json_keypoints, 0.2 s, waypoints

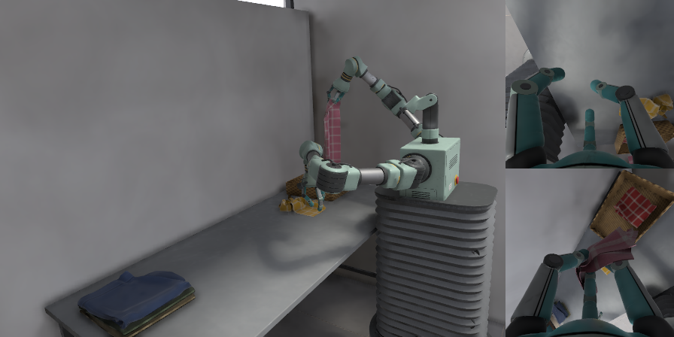R 603 -248 1331, 59 -1 -81, -81 1 -59, 0, tips 0 -9 146, 3 5 147, -7 5 143. L 403 323 950, 3 -10 -99, 91 42 -1, 63, tips 0 10 147, 43 -25 147, -50 -29 147. Base. Camera -371 1634 1492, 63 -74 -24, -77 -63 -8
{"right": {"points": [532.5, -247.2, 1427.7, 611.4, -248.1, 1336.7, 595.2, -248.0, 1324.9], "thumb": [0.0, -8.8, 145.6], "index": [2.7, 5.1, 146.5], "middle": [-6.6, 4.8, 143.4]}, "left": {"points": [398.4, 335.2, 1069.8, 440.0, 340.7, 950.1, 365.0, 306.2, 950.9], "thumb": [0.0, 9.8, 147.0], "index": [43.0, -25.0, 147.0], "middle": [-50.5, -29.0, 146.5]}, "base": [0.0, 0.0, 0.000]}

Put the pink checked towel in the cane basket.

{"right": {"points": [533.3, -246.5, 1427.1, 630.5, -246.9, 1349.9, 579.2, -246.6, 1311.7], "thumb": [0.0, 22.5, 122.0], "index": [-33.4, -18.7, 105.3], "middle": [25.4, -14.5, 111.5]}, "left": {"points": [398.7, 335.5, 1069.8, 439.6, 341.2, 949.9, 365.4, 305.8, 951.1], "index": [43.2, -25.0, 146.9], "middle": [-50.5, -29.4, 146.4]}, "base": [0.1, -0.2, 0.000]}
